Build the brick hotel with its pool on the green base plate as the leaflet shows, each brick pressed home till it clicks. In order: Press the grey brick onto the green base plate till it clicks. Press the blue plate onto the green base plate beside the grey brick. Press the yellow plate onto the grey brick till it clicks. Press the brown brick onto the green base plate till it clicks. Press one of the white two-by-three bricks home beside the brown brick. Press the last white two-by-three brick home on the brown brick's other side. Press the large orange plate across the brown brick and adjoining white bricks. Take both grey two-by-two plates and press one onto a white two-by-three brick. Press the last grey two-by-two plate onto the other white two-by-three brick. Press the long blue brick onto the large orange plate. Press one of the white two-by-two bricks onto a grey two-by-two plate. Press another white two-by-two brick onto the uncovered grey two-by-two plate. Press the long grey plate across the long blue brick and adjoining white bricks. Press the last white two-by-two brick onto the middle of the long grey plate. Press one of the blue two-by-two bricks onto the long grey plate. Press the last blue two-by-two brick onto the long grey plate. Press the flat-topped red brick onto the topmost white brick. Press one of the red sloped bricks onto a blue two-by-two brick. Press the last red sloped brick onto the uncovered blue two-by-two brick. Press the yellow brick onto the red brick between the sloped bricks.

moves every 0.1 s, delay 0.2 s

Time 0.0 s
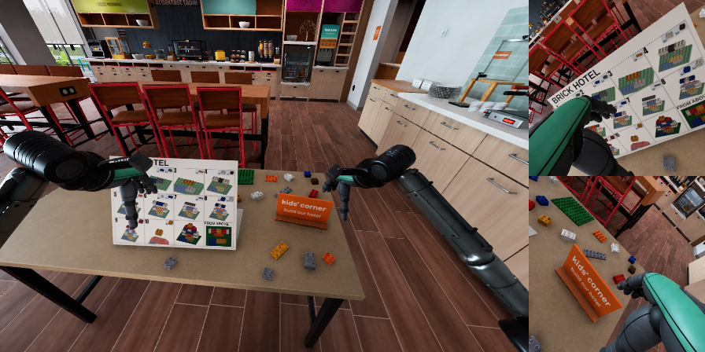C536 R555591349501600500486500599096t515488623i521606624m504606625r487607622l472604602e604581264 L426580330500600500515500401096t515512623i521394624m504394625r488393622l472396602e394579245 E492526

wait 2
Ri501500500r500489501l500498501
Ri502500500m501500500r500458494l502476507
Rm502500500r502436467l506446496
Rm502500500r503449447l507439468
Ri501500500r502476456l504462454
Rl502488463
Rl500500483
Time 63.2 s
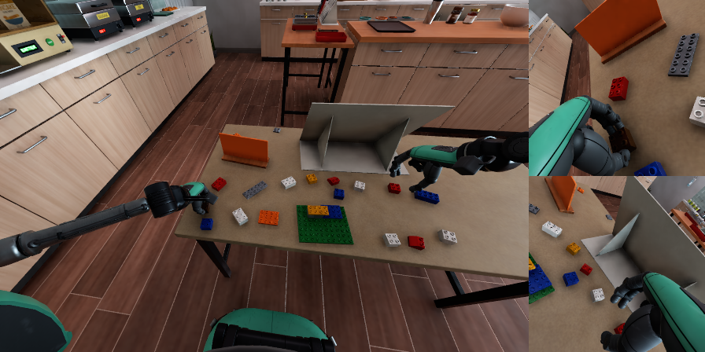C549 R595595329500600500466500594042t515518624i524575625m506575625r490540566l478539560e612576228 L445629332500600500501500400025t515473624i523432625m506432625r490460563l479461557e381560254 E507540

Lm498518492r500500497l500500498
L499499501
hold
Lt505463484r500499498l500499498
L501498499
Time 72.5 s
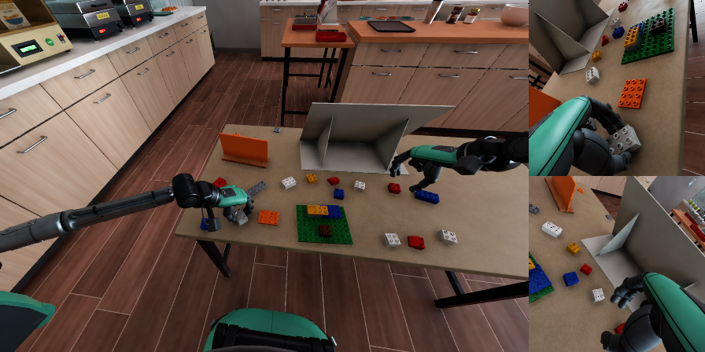C549 R595595329500600500466500594042t515518624i524575625m506575625r490540566l478539560e612576228 L477630323500600500417500443030t515476624i524431625m506430625r490459566l479461559e387562266 E507540

Lt501484496i499508498m500505498r500500499l500500499
Lt503469489i498515495m500512494r500500497l500500497
Lt505461484i497520493m500517492
L501498500500499500500r500500497
L505488499500498500500i498521493m499518492r500500497l501499498
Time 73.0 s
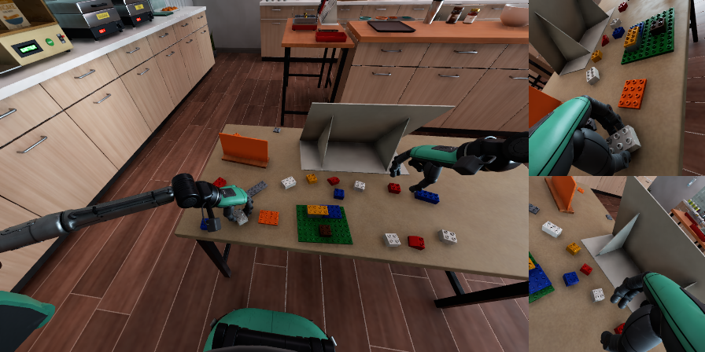C549 R595595329500600500466500594042t515518624i524575625m506575625r490540566l478539560e612576228 L477630323500600500418500443026t515474624i523433625m506432625r490459564l479460557e387562266 E507540

L512479497500496500500l501499498
L529479494500491500500r500500497l501499498
L545485491500485500500t505463484i497520493r500500497l500500498e526522519
L553488490500482500500
L554488490500481500500r500499497l500500498
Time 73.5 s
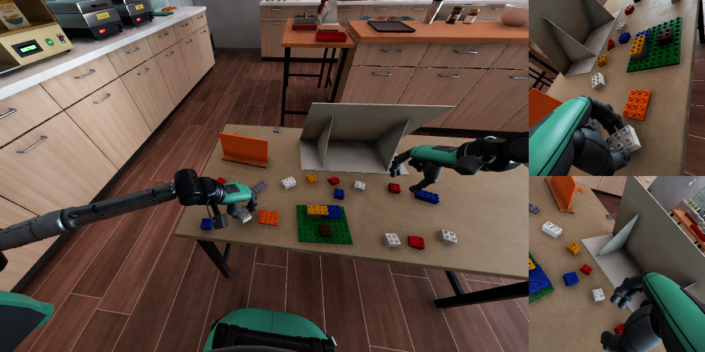C549 R595595329500600500466500594042t515518624i524575625m506575625r490540566l478539560e613576229 L483623322500600500422500438025t515473624i524434625m507433625r490459560l479460555e390563268 E507540

L555489490500481500500
L555491489501482501500
L555494489501482501500r499499499l500499499
L555496489500481500500e567518511
L555498489500481500500e568512507
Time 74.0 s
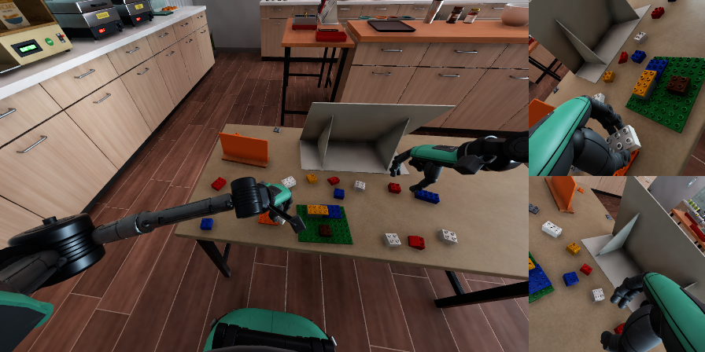C549 R595595329500600500466500594042t515518624i524575625m506575625r490540566l478539560e613576228 L511618317500600500447500415025t515473624i524434625m507433625r490459557l479459552e414579279 E507540

L555500489501482501500e570508502
L555502489501482501500e570505497
L553503489501482500500e567496497
L546509490501484500500e555487500
L536515493501488500500e542483502
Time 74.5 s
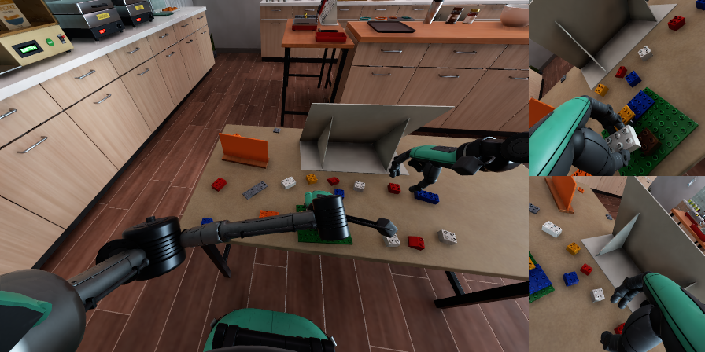C549 R595595329500600500466500594042t515518624i524575625m506575625r490540566l478539560e612576228 L540617312500600500478500402025t515473624i524434625m507433625r490458556l478458551e450586281 E507540

L520518496500493500500e522487504
L506516499e506492506
L499510500e498496505
hold
L500500500
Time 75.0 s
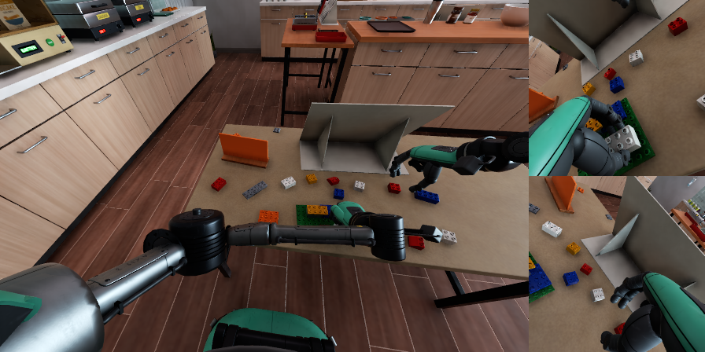C549 R595595329499600500466500594042t515518624i524575625m506575625r490540566l478539560e612576228 L555624309499600501496501400025t515473624i524434625m507433625r490458556l478458551e468579282 E507540

hold
L499500500
L497501501500499498500t506463484r500499499
L494503501499498497500e492499505
L494503501499498497500e493496507
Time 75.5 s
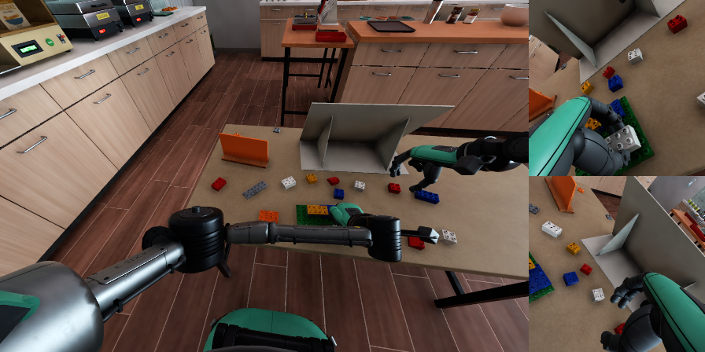C549 R595595329499600500466500594042t515518624i524575625m506575625r490540566l478539560e612576228 L555625309500600501496501400025t515473624i524434625m507433625r490458556l478458551e468579283 E507540

L496503501e495495506
L498503500
L499503500
hold
hold
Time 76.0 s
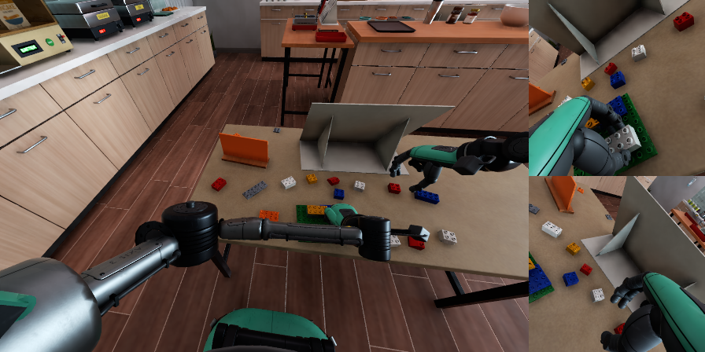C549 R595595329500600500466500594042t515518624i524575625m506575625r490540566l478539560e612576228 L553627309503600500499500400025t515473624i524433625m507433625r490457556l478458551e465578285 E507540

hold
L500505500
L499509499
L499512499499500501500
L499514500
L499512500499500502500t504463484m499517493
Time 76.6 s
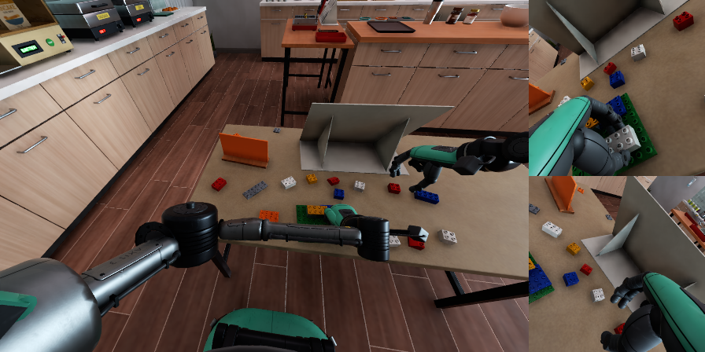C549 R595595329500600500466500594042t515518624i524575625m506575625r490540566l478539560e613576229 L553628310504600501498501400025t515473624i524434625m507433624r490457556l478458551e465579285 E507540

hold
hold
L498505499t503471489i498515495m499513495
L498499499t501490498i499505499m500504499
L499499500t500501500i499500500m500500499
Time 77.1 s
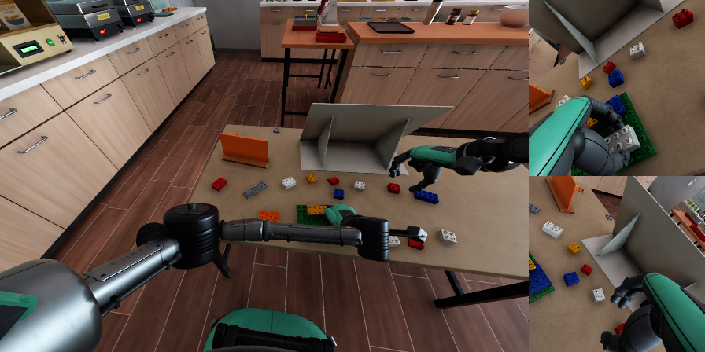C549 R595595329500600500466500594042t515518624i524575625m506575625r490540566l478539560e613577229 L553629310502600500498500400025t515474624i524434625m507433624r490457556l478458551e466579285 E507540

Lt500501500i500499500m500499500
Lt500501500i500498500m500498500
Lt500501500i500498500m500498500
Lt500506500i500494500m500494500r500501501l500501501
Lr500503503l500501504
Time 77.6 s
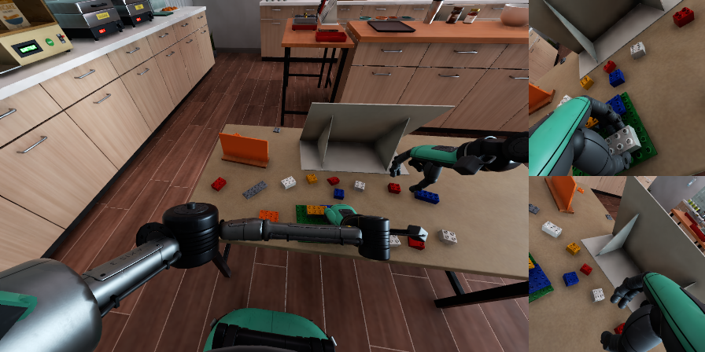C549 R595595329500600500466500594042t515518624i524575625m506575625r490540566l478539560e612576229 L553628309502600499498499400030t515477624i524431625m507431624r490457556l478458551e466579285 E507540

Lt500503500i500497500m500497501r500502506l500501503
L500499499l501501505
L500497500t501500500i499498500m500499501r500500503l501501504
L499487502500499500500r500500502l501501504e499492507
L495476506500498500500r500500502e498483515
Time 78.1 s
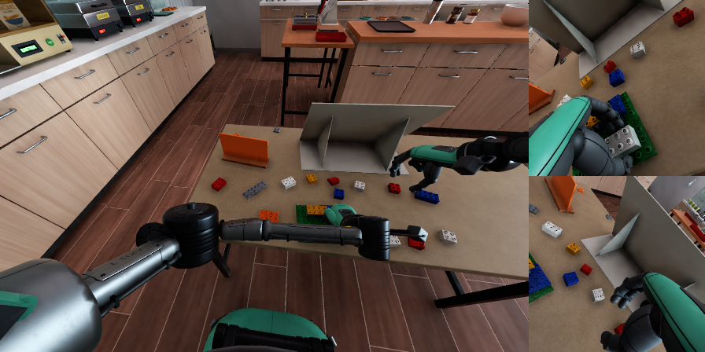C549 R595595329500600500466500594042t515518624i524575625m506575625r490540566l478539560e612576228 L553628309501600499498499400040t515481624i524427625m507426625r490460561l478460555e465579285 E507540

L486475520500494500500r500500502e492476520
L477481535500489500500r500500502l500500501e487477520
L470489545500486501500r500500502e484484515
L469495547500486501500r500500502e485491510
L469498548500486501500
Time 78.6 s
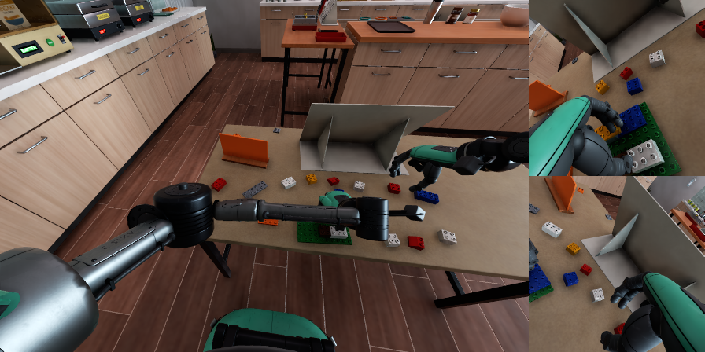C549 R595595329499600500466499594042t515518624i524575625m506575625r490540566l478539560e612576229 L547619317502600500507500400042t515481624i523425625m507425626r490460564l479461559e462570292 E507540

L469500547500485501500
L468502547500485501500
L469502546500486500500
L472503543501487500500
L476503537501489501500e501492504
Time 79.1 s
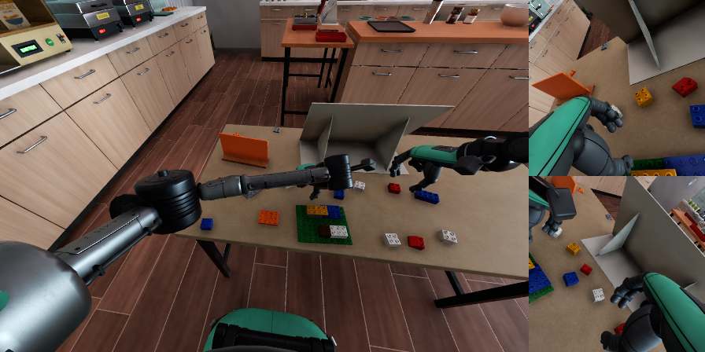C549 R595595329499600500466500594042t515518624i524575625m506575625r490540566l478539560e612576228 L531618342500600499533499406042t515481624i523425625m507425626r490460566l479461559e456567295 E507540

L484505525501492501500
L491507514501496500500
L496506504
hold
hold
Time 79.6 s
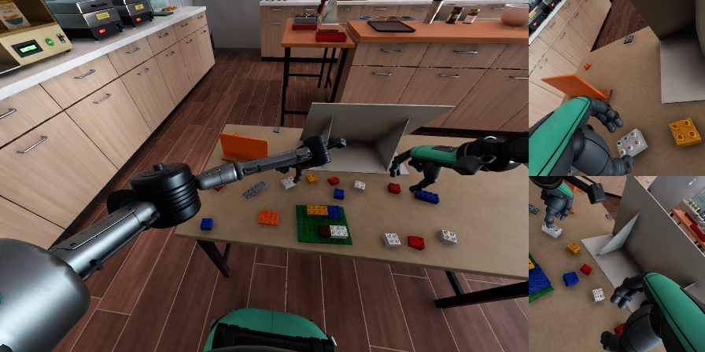C549 R595595329500600500466500594042t515518624i524575625m506575625r490540566l478539560e612576228 L520620358500600500548500412042t515481624i523424625m507425626r490460566l479461559e456565296 E507540

hold
L500509501500499500500
L499519501t500497500i500502500m500503500
L499521501t500495500i500505500m500506500
L499516500
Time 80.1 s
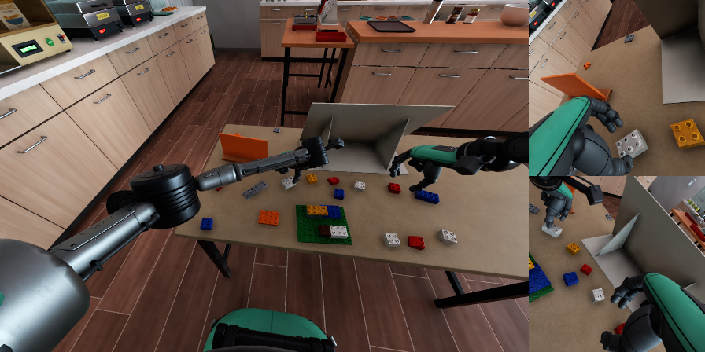C549 R595595329500600500466500594042t515518624i524575625m506575625r490540566l478539560e612576228 L520622358500600500549500413042t515481624i523424625m507425626r490460566l479461559e456565296 E507540

L500508500t499496500i500505500m500506500
Lt499496500i500505500m500506500
Li500505500m500506500
Lt500501500i500505500m500500499
Lt501493498i500503499m499504498
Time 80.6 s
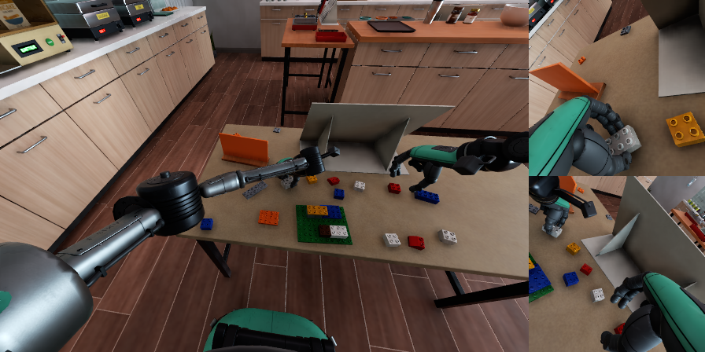C549 R595595329500600500466500594042t515518624i524575625m506575625r490540566l478539560e612576228 L519629359500600500549500413030t515476624i523431625m507432626r490460566l479461559e458568295 E507540

Lt502477493i499509497m499511495r500499498l500500498
Lt504463486i498515495m499518493r500500497l501500497
Lt504461484i498518494m499519492
L500498499r500500497l501499497
L500487497m499520492r500500497
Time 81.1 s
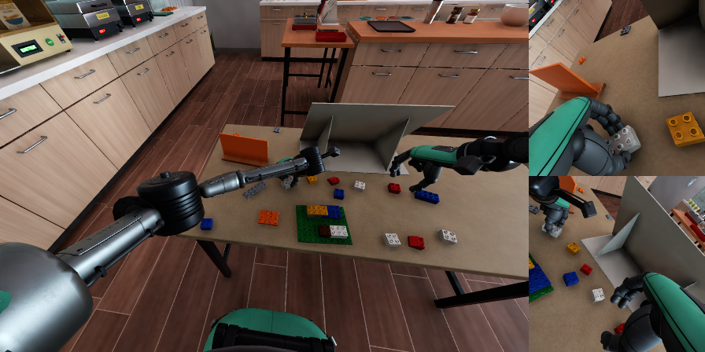C549 R595595329499600500466500594042t515518624i524575625m506575625r490540566l478539560e612576228 L519629359500600500549500413026t515475624i523434625m506434625r490459564l479461558e458568295 E507540

L501475493500502500500l500500498
L505470479500507500500m499520491r500500497l500500498e484493506
L509472464500512501500e480496505
L511476453500516501500r500499497l500499498e480499502
L512481449499517500500e483502500
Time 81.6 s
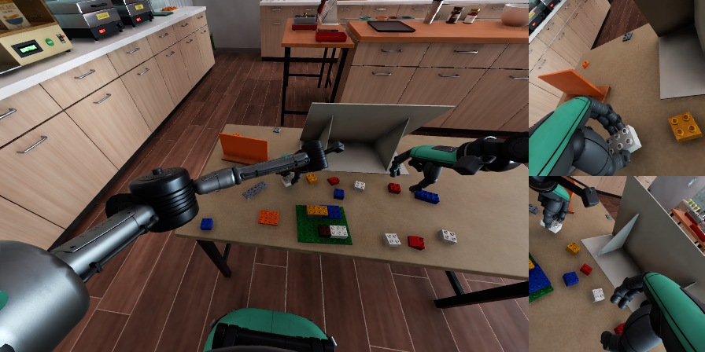C549 R595595329499600500466500594042t515518624i524575625m506575625r490540566l478539560e612576228 L520621354500600501545500411025t515474624i524434625m507434626r490460560l479460554e454566296 E507540

L512488447499517500500e487503499
L513496445500518501500r500499498l500499498e492506498
L513502446500518501500e495507496
L513508448499517500500e498508495
L510519458499514500500r499498499
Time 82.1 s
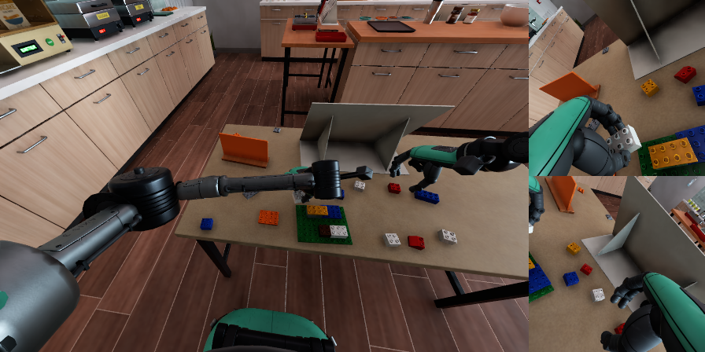C549 R595595329499600500466500594042t515518624i524575625m506575625r490540566l478539560e612576228 L527613329500600502517502402025t515474624i524434625m507434626r490459557l478459552e446567296 E507540

L506527471499510500500
L503526485
L501520495
L500511500500500500500
L500504500
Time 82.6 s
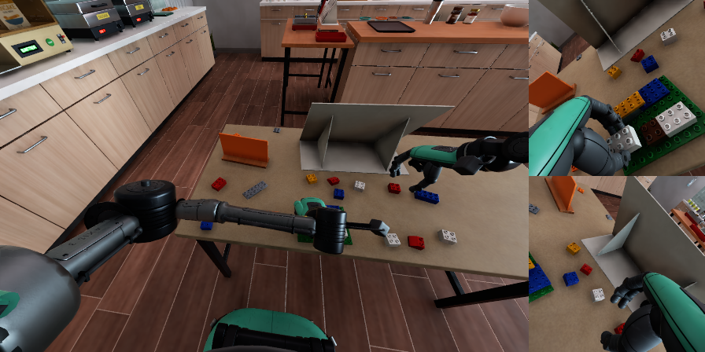C549 R595595329499600500466500594042t515518624i524575625m506575625r490540566l478539560e612576228 L531622310500600501496501400025t515474624i524434625m507434626r490457556l478458551e445572293 E507540

hold
hold
L503502500
L506504500501499501500
L505505500
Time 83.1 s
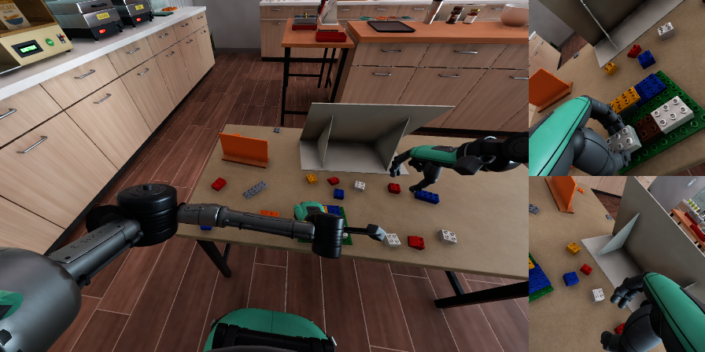C549 R595595329500600500466500594042t515518624i524575625m506575625r490540566l478539560e612576228 L531625310500600501496501400025t515474624i524434625m507434626r490457556l478458551e445573292 E507540

L502504500
hold
hold
hold
L500505500
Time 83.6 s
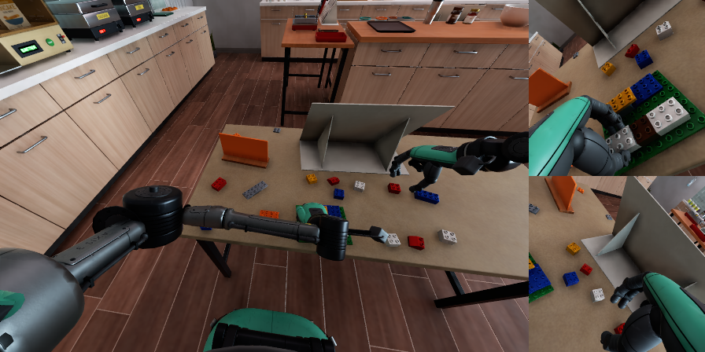C549 R595595329500600500466500594042t515518624i524575625m506575625r490540566l478539560e612576229 L533627310499600502497502400025t515474624i524434625m507434625r490457556l478458551e447574292 E507540

L499509500499500501500
L499512500e501500500
L499514500
L499512500499500501500
hold
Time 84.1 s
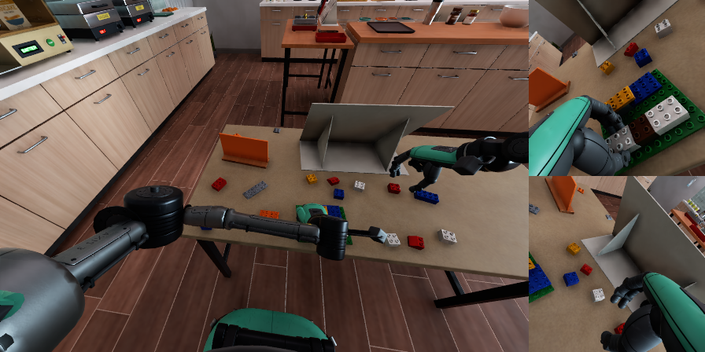C549 R595595329500600500466499594042t515518624i524575625m506575625r490540566l478539560e613577229 L533628311498600502497502400025t515474624i524434625m507434625r490457556l478458551e448574292 E507540

hold
L498505500t502480495i499509498m499510497
L498499500t500499500i500500501m500500501
L499498500t500501500i500499500m500499500
Lt500501500i500499500
Lt500501499i500498499m500498499
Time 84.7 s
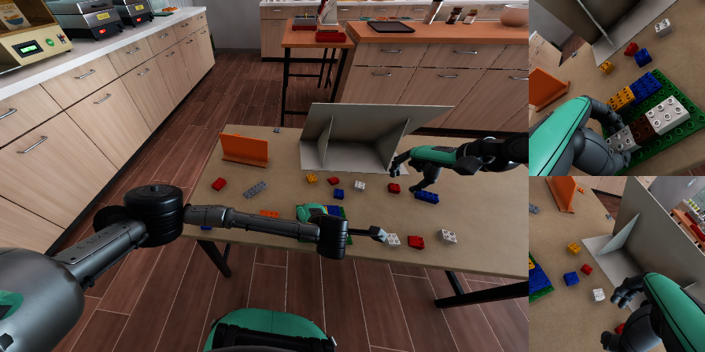C549 R595595329499600500466500594042t515518624i524575625m506575625r490540566l478539560e612576228 L533628311498600501497501400027t515475624i524434625m507433626r490457556l478458551e448574292 E507540

Lt500502500i500497500m500498500
Lt500505500i500494500m500494500r500502504l500501503
Lt500503500m499495500r500501503
Li499497500r500502507l501502506
L500498500r500500504l501501503
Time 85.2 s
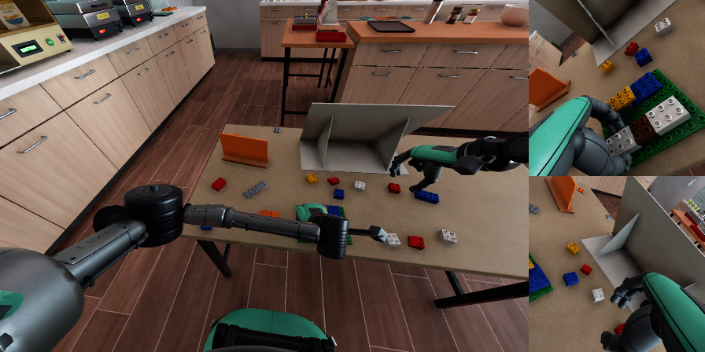C549 R595595329500600500466500594042t515518624i524575625m506575625r490540566l478539560e612576228 L533628311497600501497501400037t515480624i524428625m507428625r490458558l478459552e448574292 E507540

L500491500t500499500r500500504
L500484500r500500502l500500502
L499479500r500500502
L499477500r500500502
L500480500l500500502
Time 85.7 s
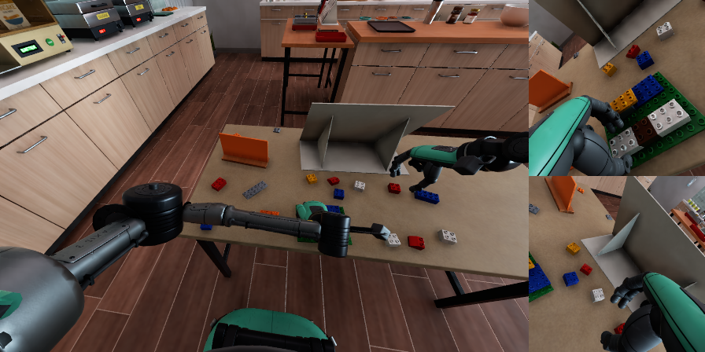C549 R595595329500600500466500594042t515518624i524575625m506575625r490540566l478539560e612576228 L533624311498600501497501400039t515480624i523427625m506426625r490459563l478460556e448573293 E507540

L500486500r500501501
L500492500l501500501e501495503
Lr500501501
hold
hold
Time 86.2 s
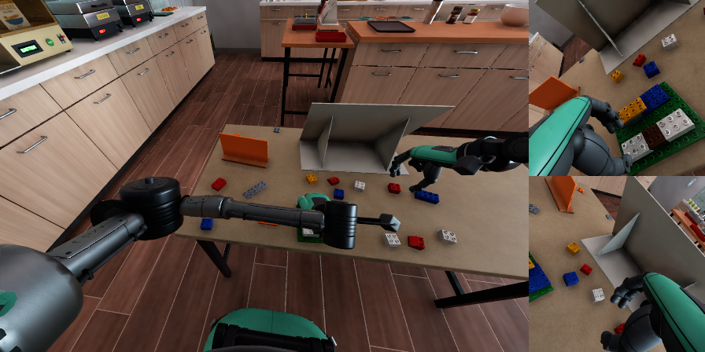C549 R595595329499600500466500594042t515518624i524575625m506575625r490540566l478539560e612576228 L532616311498600501497501400039t515480624i523427625m506426625r490459565l478461559e448570294 E507540

hold
Lt500504501i500495501m500504498
Lt500513502i497485502m499517488
Lt500524501i495476501m499529468
Lt500526498i493477498m500524458
Lt500519497i494483496m501512464
